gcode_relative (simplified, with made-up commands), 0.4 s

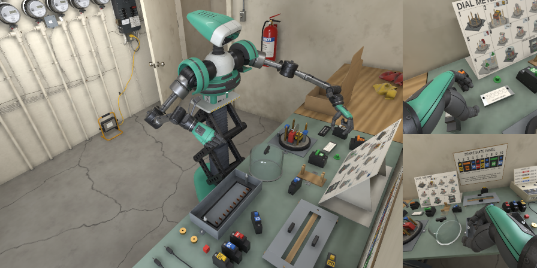R 420 -374 241, 13 69 -72, 98 -17 1, 16, tips 15 25 124, 15 69 125, 6 44 74, -10 40 66, -22 39 59. L 667 262 81, 2 -43 -90, -100 -7 0, 46, tips 15 -17 124, 24 -77 125, 6 -78 125, -10 -40 66, -21 -39 60. Base. Camera 1108 -993 912, -66 49 -57, 64 76 -9

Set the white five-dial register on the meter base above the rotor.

T1 G91 G1 X0.0 Y0.0 Z0.0 A0.0 B0.0 C0.0 S16.3
T2 G91 G1 X2.2 Y-29.6 Z-37.1 A0.2 B-0.1 C-0.1 S46.6
